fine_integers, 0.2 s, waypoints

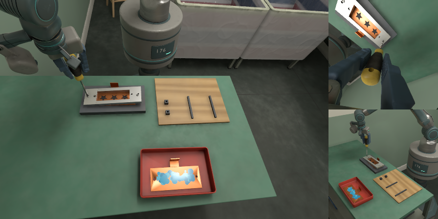R 372 -468 183, -22 2 -98, 9 -100 -4, 31. Base. Camera 818 -427 604, -41 33 -85, 47 88 11
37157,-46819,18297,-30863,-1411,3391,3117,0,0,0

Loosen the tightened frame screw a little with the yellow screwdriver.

37878,-46004,17970,-29880,-9235,3347,17,5,10,0
